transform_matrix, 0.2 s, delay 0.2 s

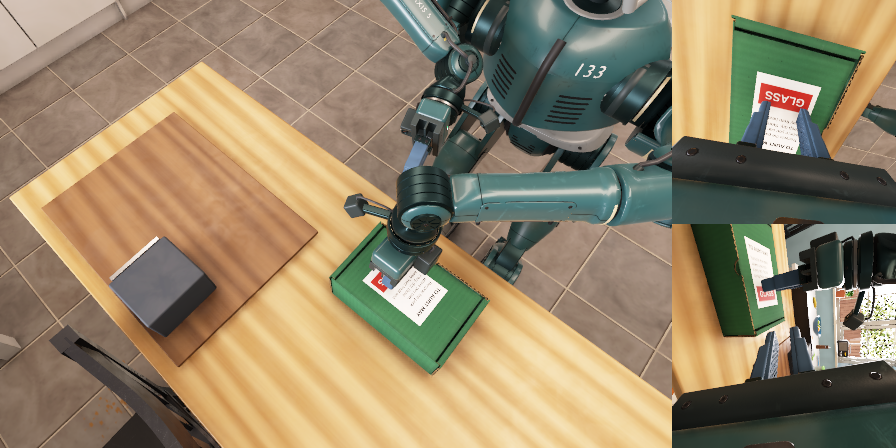R 442 -59 156, 91 22 -36, 35 8 93, 16. L 553 15 101, 8 -1 -100, -100 -1 -8, 34. Base. Camera 786 123 741, -32 -33 -89, -66 75 -4
right matrix: -0.236 0.346 0.908 0.442 0.972 0.081 0.222 -0.059 0.004 0.935 -0.356 0.156; gripper: 0.016
left matrix: 0.005 -0.997 0.077 0.553 -1.000 -0.006 -0.012 0.015 0.012 -0.077 -0.997 0.101; gripper: 0.034
base: 0.000 0.000 0.000

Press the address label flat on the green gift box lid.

right matrix: -0.235 0.347 0.908 0.440 0.972 0.081 0.221 -0.061 0.003 0.934 -0.356 0.159
left matrix: 0.005 -0.997 0.078 0.553 -1.000 -0.006 -0.013 0.000 0.013 -0.078 -0.997 0.085
